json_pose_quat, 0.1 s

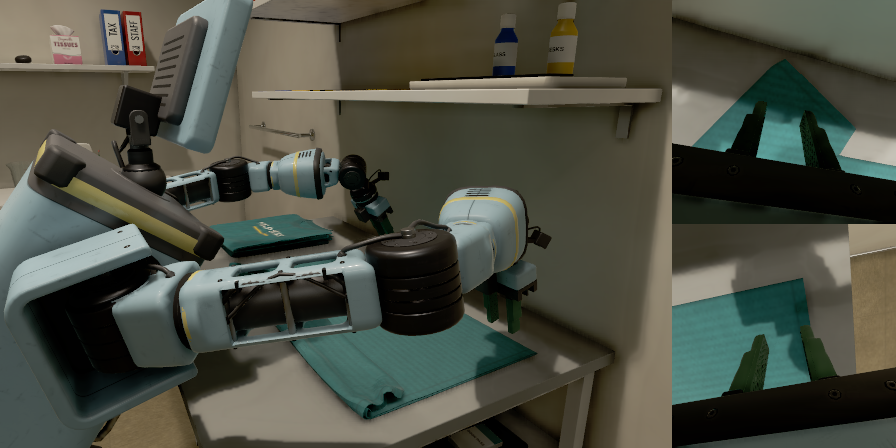R 684 -301 849, 22 1 -97, 1 -100 0, 35. L 787 189 866, 52 0 -85, 0 -100 0, 37. Base. Camera 55 -799 1236, 48 83 -27, 86 -50 0
{"right": {"position": [0.684, -0.301, 0.849], "rotation": [0.002, -0.994, -0.004, -0.112], "gripper": 0.035}, "left": {"position": [0.787, 0.189, 0.866], "rotation": [0.000, 0.962, -0.001, 0.272], "gripper": 0.037}, "base": [0.000, 0.000, 0.000]}

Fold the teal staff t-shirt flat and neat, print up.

{"right": {"position": [0.712, -0.300, 0.837], "rotation": [0.002, -0.989, -0.004, -0.146]}, "left": {"position": [0.819, 0.188, 0.848], "rotation": [0.000, 0.945, -0.001, 0.326]}}
